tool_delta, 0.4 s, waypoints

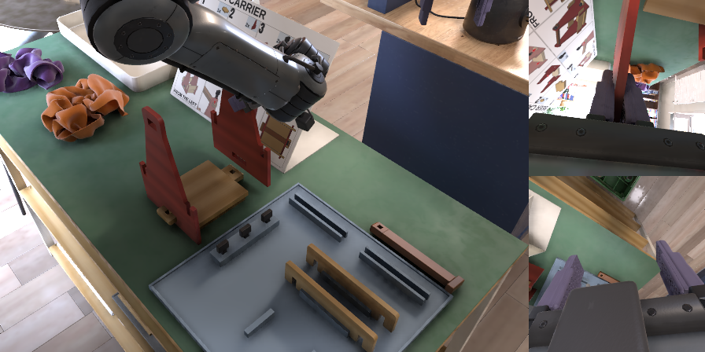R 355 446 883, 0 100 0, 100 0 -4, 94. L -47 562 774, -49 70 52, -73 0 -69, 13. Base. Camera 1628, 0 70 71, 100 0 0

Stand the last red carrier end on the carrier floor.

R500500500 L522505518500500500487 B500500500
